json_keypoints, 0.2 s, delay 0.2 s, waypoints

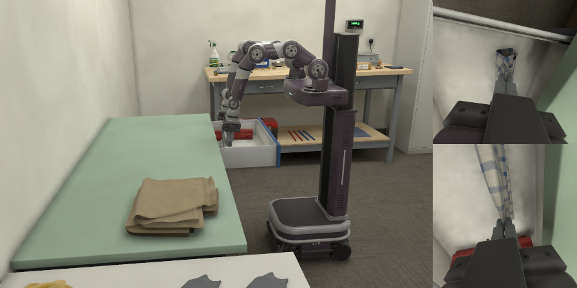R 500 -86 101, 14 4 -99, 99 1 14, 7. L 491 122 99, 12 -2 -99, 99 1 12, 5. Base. Camera 683 2052 759, -6 -94 -32, -100 7 -2
{"right": {"points": [482.7, -90.5, 219.6, 486.5, -86.2, 98.9, 513.4, -86.0, 102.8]}, "left": {"points": [476.2, 123.9, 218.1, 503.4, 122.0, 100.5, 478.6, 121.9, 97.5]}, "base": [0.0, 0.0, 0.000]}

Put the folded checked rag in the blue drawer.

{"right": {"points": [468.3, -89.5, 206.4, 466.2, -86.5, 85.7, 493.7, -86.4, 88.4]}, "left": {"points": [454.2, 124.1, 204.7, 479.8, 121.6, 87.1, 460.0, 121.5, 84.5]}, "base": [-0.2, -0.6, 0.000]}
